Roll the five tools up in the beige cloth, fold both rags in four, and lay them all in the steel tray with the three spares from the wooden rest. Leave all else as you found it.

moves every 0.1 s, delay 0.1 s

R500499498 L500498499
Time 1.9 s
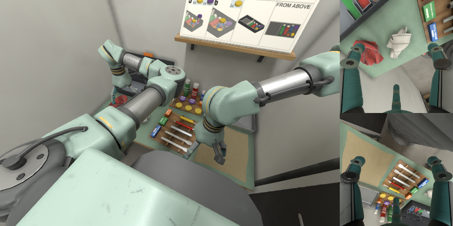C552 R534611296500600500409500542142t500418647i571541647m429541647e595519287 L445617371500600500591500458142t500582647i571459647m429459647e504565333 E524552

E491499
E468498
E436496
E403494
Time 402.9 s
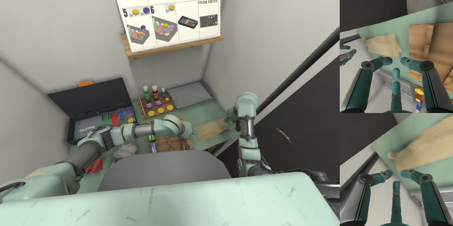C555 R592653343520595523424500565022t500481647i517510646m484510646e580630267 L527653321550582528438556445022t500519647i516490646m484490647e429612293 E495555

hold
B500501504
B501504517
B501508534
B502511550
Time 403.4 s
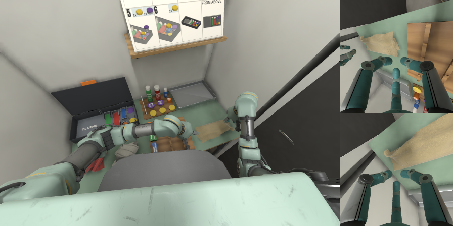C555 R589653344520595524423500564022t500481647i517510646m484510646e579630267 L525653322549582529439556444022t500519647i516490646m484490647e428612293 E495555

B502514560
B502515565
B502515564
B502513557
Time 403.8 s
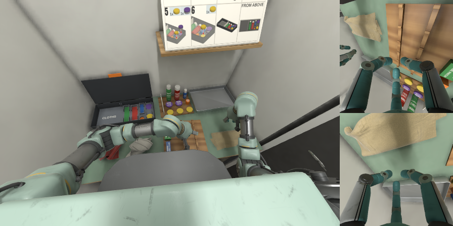C555 R589653347520595524423500564022t500481647i517510646m484510646e581630269 L525653324549582529439556444022t500519647i516490646m484490647e430612295 E495555

B502510545
B501506529
hold
hold
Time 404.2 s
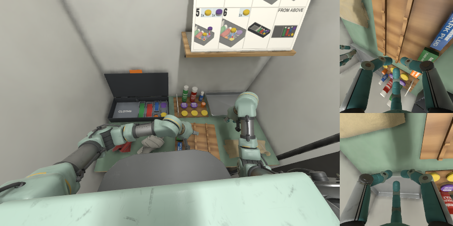C555 R594657345520595523424501565022t500481647i517510646m484510646e583634269 L529657323550582528439556445022t500519647i516490646m484490647e432616295 E495555

B500500500
E510502
E536507
E567513
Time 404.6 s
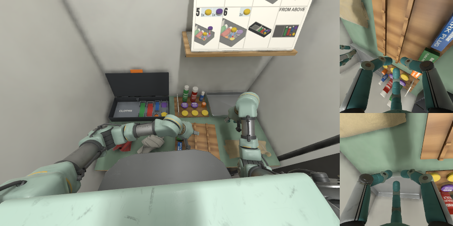C555 R594657344520595523425500566022t500481647i517510646m484510646e581634269 L530657323550582527438556445022t500519647i516490646m484490647e431616295 E496555

E589517
E591517
E571513
hold
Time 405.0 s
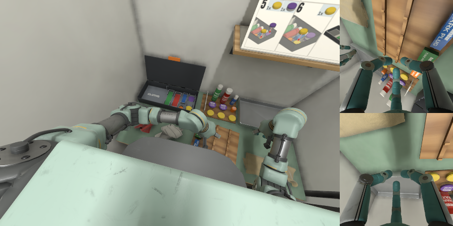C559 R626649310527595516449500586022t500481647i517510646m484510646e591626242 L558649310556582510424556468022t500519647i516490646m484490647e456608314 E516559

hold
hold
hold
hold
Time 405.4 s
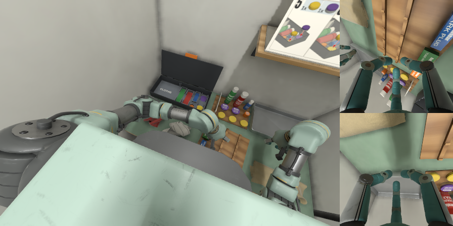C560 R637650295529595512461500592022t500481647i517510646m484510646e592627233 L569650304557582503420556479022t500519647i516490646m484490647e469609323 E522560

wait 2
B497497504
B490487516
B481474531
B475464542
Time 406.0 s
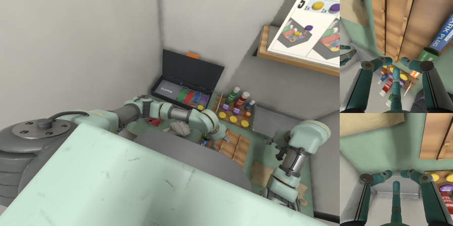C560 R637650295529595512461501592022t500481647i517510646m484510646e593627231 L569650304557582503420556478022t500519647i516490646m484490647e469609320 E522560

B472460546
B473463544
B479472534
B489485519
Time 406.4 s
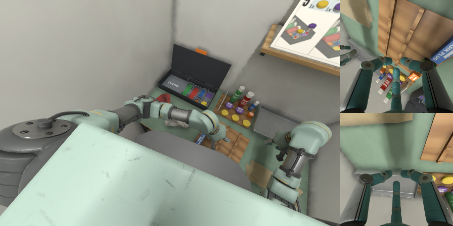C560 R638654291528595512461500592022t500481647i517510646m484510646e593632229 L571654300557582503420556479022t500519647i516490646m484490647e470614319 E522560

hold
hold
hold
hold
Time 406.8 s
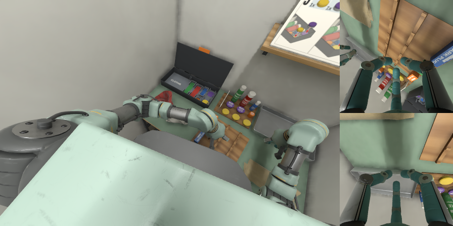C560 R633653294529595511462500593022t500481647i517510646m484510646e588630233 L566653304557582502420556479022t500519647i516490646m484490647e465612324 E522560

hold
hold
hold
hold
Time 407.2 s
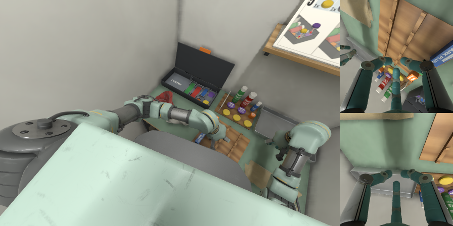C560 R642651291529595512463500593022t500481647i517510646m484510646e596629229 L574651301557582502420556480022t500519647i516490646m484490647e474611322 E522560

hold
hold
hold
hold
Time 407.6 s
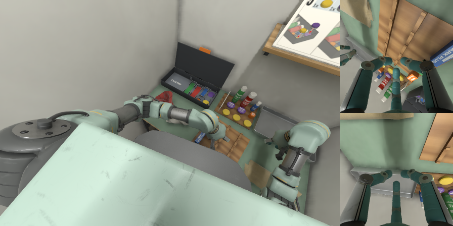C560 R641652292529595511463500593022t500481647i517510646m484510646e595629230 L574652302557582502420556480022t500519647i516490646m484490647e474611322 E522560

hold
Re509496496
Re523490487
R498498501e535483480
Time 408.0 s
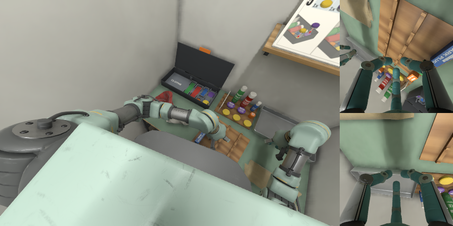C560 R641651292529595511463500593022t500481647i517510646m484510646e596629230 L574652302557582502420556480022t500519647i516490646m484490647e474611322 E522560

Re542477477
Re544473477
Re544469479
Re543467483
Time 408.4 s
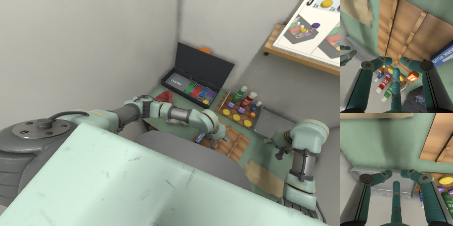C560 R641651292529595511463500593022t500481647i517510646m484510646e612620221 L574652302557582502420556480022t500519647i516490646m484490647e474611322 E522560

Re541465486
Re538463490
Re535462493
R499498498e529466495
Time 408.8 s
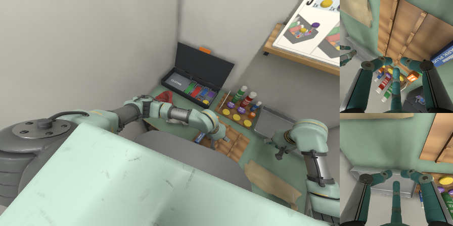C560 R641651292529595511463500593022t500481647i517510646m484510646e624608216 L574652302557582502420556480022t500519647i516490646m484490647e473610323 E522560

Re519476498
hold
hold
hold
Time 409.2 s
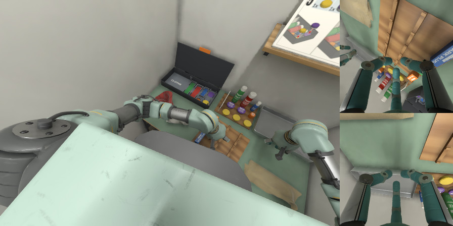C560 R641652292529595511463500593022t500481647i517510646m484510646e629602215 L574652302557582502420556480022t500519647i516490646m484490647e473611322 E522560

hold
Le500503497
Le499512488
Le498521478
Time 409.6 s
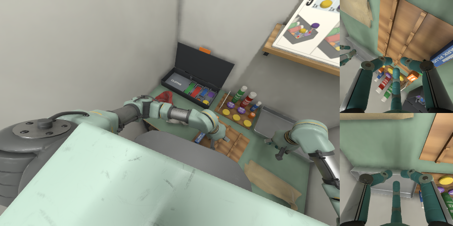C560 R641652292529595511463500593022t500481647i517510646m484510646e629602215 L574652302557582502420556480022t500519647i516490646m484490647e473611322 E522560

Le499527471
Le500528466
Le501525466
L498499500
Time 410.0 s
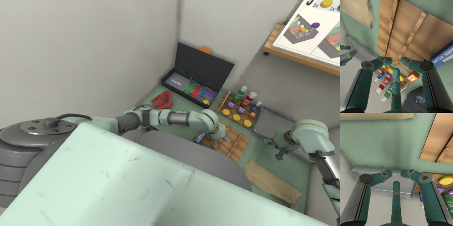C560 R641651292529595511463500593022t500481647i517510646m484510646e629602215 L574651302557582501420556480022t500519647i516490646m484490647e473620311 E522560

hold
hold
hold
hold
R486498504499498501500t500491500i507504500m492504500 L490497509500501503500t500508500i508496500m493496500
